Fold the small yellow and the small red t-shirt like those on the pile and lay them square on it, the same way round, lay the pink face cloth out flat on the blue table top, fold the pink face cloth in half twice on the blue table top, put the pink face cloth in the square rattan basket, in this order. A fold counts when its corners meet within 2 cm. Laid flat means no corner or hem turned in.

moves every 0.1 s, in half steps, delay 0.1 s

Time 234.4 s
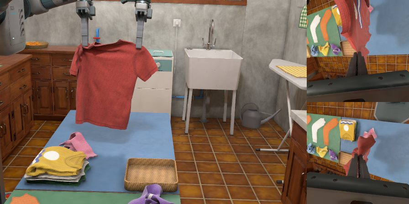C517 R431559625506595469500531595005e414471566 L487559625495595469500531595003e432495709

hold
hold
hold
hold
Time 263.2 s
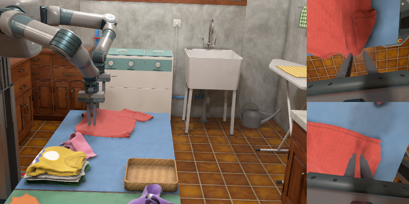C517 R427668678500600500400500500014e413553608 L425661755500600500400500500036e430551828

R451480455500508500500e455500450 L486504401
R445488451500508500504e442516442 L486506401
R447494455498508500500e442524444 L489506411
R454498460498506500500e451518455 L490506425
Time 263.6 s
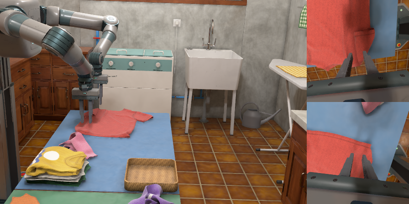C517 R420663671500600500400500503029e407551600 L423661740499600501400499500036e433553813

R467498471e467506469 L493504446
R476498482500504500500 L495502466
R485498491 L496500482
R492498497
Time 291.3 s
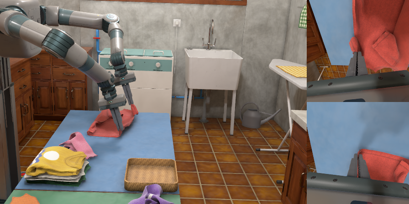C517 R466667661529595505405529509004e408553601 L473655731531595500405531501002e435549803

R480496504508502477500e463528470 L426508503498496480500
R480500502508502477500e461530470 L428520501498496480500
R478506504508502475500e459538472 L428530503498496480500
R478508504510502475500e455544472 L428534503498498480500
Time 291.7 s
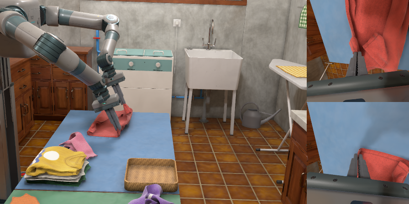C517 R463667661541591509409540511004e401556595 L462657732541591500409541499002e435550805

R476510502510504475500e455544474 L428534501498498480500
R478510504510504477500e453550477 L428534501498498480500
R479510508508502479500e441566476 L436530502498498482500
R482508506506502483500e427580475 L446526501498498484500
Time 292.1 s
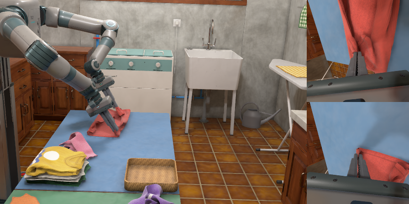C517 R460669661552584512415550515004e394563591 L451662732550586500414550498002e434559803

R486504501505502487500e426582479 L460518502499498488500
R490500499503502490500e432572485 L472512501
R494498497e453548491 L482506502
R498498498
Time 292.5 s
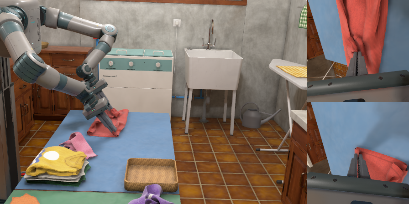C517 R458670662558581514418555517004e383575587 L445665732556583500417555496002e433565801

L496500502500500498500
hold
hold
hold
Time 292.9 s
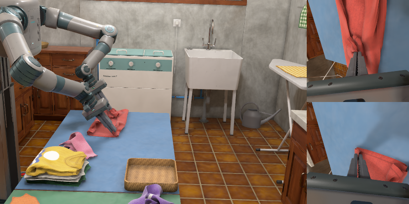C517 R458670662559580514419556517004e380578587 L445666732556583500417556496002e432566800

hold
hold
hold
L500500502
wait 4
R496502502e494510501 L494506503
R494506501e488520501 L488512503
R492510501e484524502 L484516504
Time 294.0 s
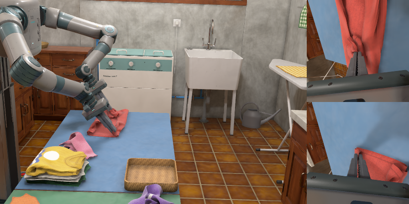C517 R458670662559580514419556517004e379578587 L445666732556583500417556496002e432566800

R494508501e484524502 L484516504
R494506501
hold
hold
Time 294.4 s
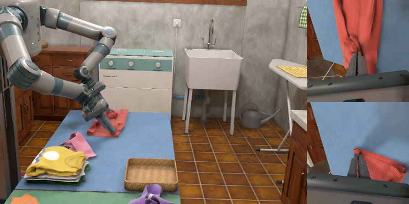C517 R457672661559580514419556517004e377582587 L443669732556583500417556497002e432569800

hold
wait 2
R502496502 L498500502
R504494502500500500509 L496500502500500500511
R506492501
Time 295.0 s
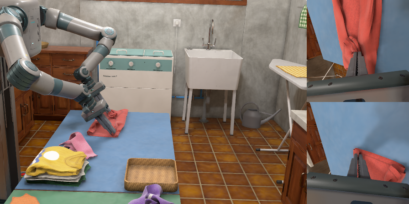C517 R457672661559580514419556517004e376582587 L442669732556583500417556497004e432569800

R506492499500500500504 L496500502
R506492499
R506492499500500500506 L496498502500500500505
R500490500 L492496501
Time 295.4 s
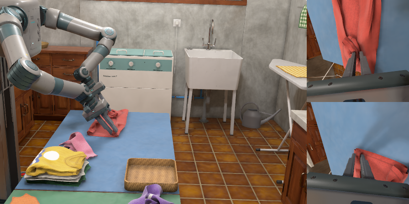C517 R459671661559580514419556517024e377582587 L442669733556583500417556497019e432570800

R490490501 L486492501
R474486503 L476484500e501494492
R462484502 L464478502e503490492
R454480501e462510486 L458474500
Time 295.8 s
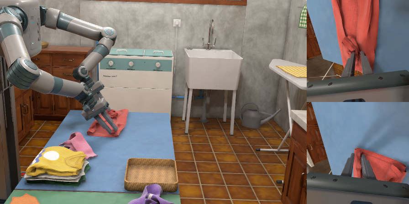C517 R457670661558580514419556517024e376581586 L440668732556583500417556497018e432569799

R452480501e450522487 L456472502
R458484502e453526491 L462476502
R470488499e463520494 L472482503
R482492502 L484490502
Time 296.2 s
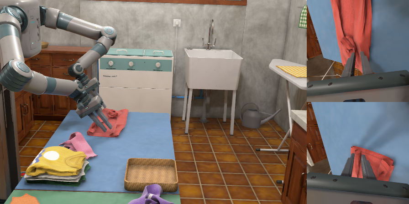C517 R450667661558580514419556517024e370583584 L434664732556583500417556497018e432568798

hold
R496496502
hold
hold
R492496503498498500500 L502496502500498502500
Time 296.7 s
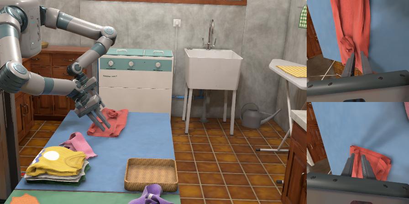C517 R449667661558580514419556517024e367584583 L433664732556583500417556497018e432568797

R486492503496498504497 L508496503499496506500
R473488507495498509500 L519494504497492512500
R461482508493498515495 L529492507498488520497
R447476511492498519500 L539490508497484526500
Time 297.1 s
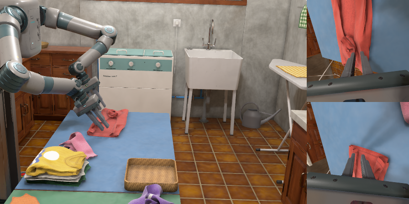C517 R447666661556582513417554516017e367584583 L434663733553585501415553494017e432567799

R439472512490498521497 L547486509495480533500
R433472513490498523500 L549484509495478535500
R433474513490496525500 L551482507494478537500
R435484513488496525500 L551482505494478537500
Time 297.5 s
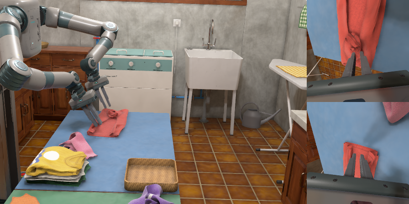C517 R437662663547588510412545512014e369582583 L442662734537593505409537484015e433562804

R437496512488498525500 L551482507494478537500
R441506512488498525500 L549490505492478537500
R443512512488500525500 L547496505489478535500
R445516512489500527500 L545508506487478535500
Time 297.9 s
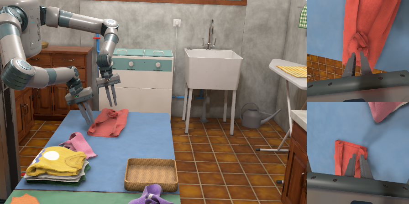C517 R428661665534594505406534509014e372581584 L450660735517598505406518472015e433558808

R449522511490500525500e532512523 L541516506485480536500
R463534512492498519500 L539522506483480534500
R481544510 L539524506483480534500
R507546507 L537528504483480534500
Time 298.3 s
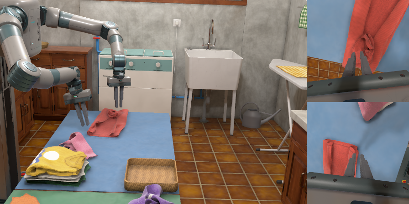C517 R421666666522597501403522507014e376584587 L457662735497600499408497461015e433561810

R529540505 L532532503483480532500
R538530502 L520542500488486523500
R536520502 L506550499
R526514501 L498548498
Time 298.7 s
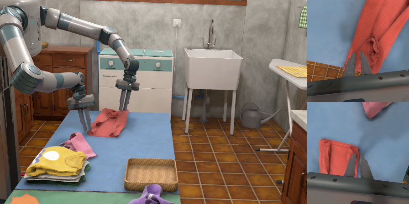C517 R425672667521598500402521506014e378587590 L462668736481598490414479453015e431569809

R516512500 L494536501
R506508501500500500500 L494522501500500498497
R502504502500500500509 L494510501500500498514
R504500504 L490502497
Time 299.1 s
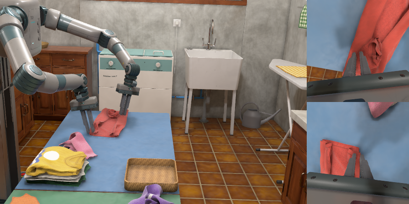C517 R428674667521598500402521506014e380588592 L461674735480597489415478453015e430573807

R508498501500500500518 L486502497500500500516
R512496503 L481500494
R514496501500500500527 L479502494500500500515
R514496501 L475500490
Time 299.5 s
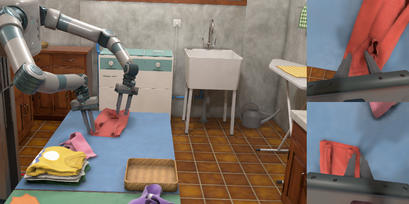C517 R429674667521598500402521506023e380588592 L460673734481597489415478453057e430573807

R514496501500500500512 L477502492500500500515
R512494501 L475500490
R512494501500500500509 L475502492498500502515
R514494501 L473500491
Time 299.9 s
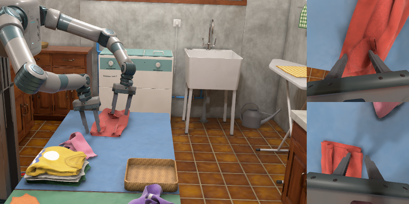C517 R431674667521598500402521506059e381587592 L457672732482598489414479453086e430572807

R514496501500502500509 L475500492498500504515e501500494
R514494501 L473498491
R512496499 L477502492
L479500494
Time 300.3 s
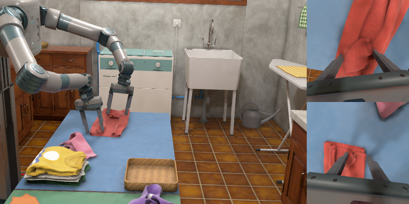C517 R434673666520598500402520507068e382587593 L454671731482598489414479453104e430571808

R502492502 L485498495
R502472502 L488478497
R502450502 L490454497
R504436502 L490436499
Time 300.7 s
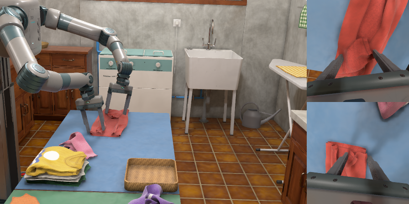C517 R435672666520598500402520507068e383587593 L452671730481598489415478453104e431571807

R504436502 L492434499
R502452502 L492452501500500500500
R500472502
hold
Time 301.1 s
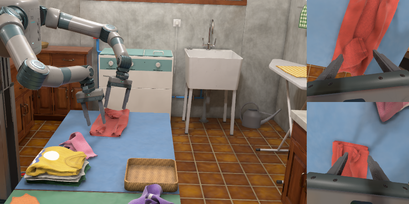C517 R436662666521598500402520507068e384583592 L451661729481597489415478453104e432565810

L498494502
hold
hold
R498498502498496500500 L500498500500498500500
R498498502498490500497 L502498496502494500494
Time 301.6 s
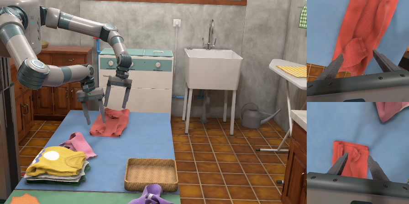C517 R436662666520598500402520507068e384582591 L451661729481597489415478453104e432565810

R496498502498480500500 L503498490502488498500
R494498501496472502500 L506500483504482498494
R494498501496462502497 L508500479504476496500
R492498501494456505494 L510500475506472495493
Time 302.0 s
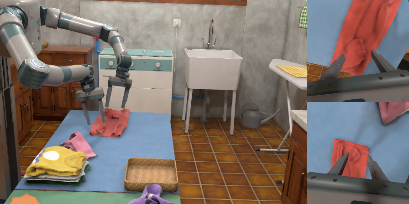C517 R435662666520598501402520498065e384582591 L451661728482598489417479448092e432564809

R492498501494452505500e510478495 L512498475506468495500
R492498501494450505496 L513498473506468495494
R492496501494450505500 L513498473506466495500
R492496501495450507497 L513500473506466495494
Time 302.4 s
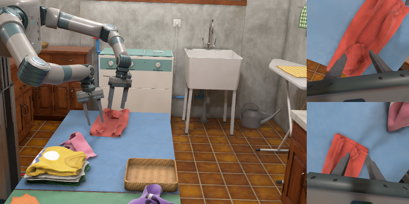C517 R434662666517598503405517474055e385579590 L453661724485598490426482435079e433564805

R492496501495450507500 L511500473506468495500
R492498501494450505497 L511500473506468495494
R490498501494450505500 L511498473506468495500
R492498499494450505497 L513498473506468495493
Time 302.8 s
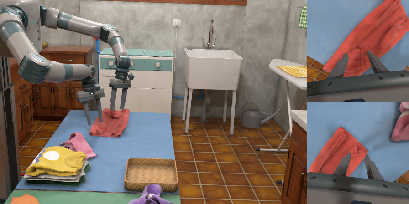C517 R433662666513599504415513448049e386576590 L456661719489599490439486422067e433564800

R492496499494450505500 L511498473506466497500
R490498499495450507496 L511498473506466497494
R492496501494450505500 L511498473506468495500
R492496501495450507497 L513498473506468495494
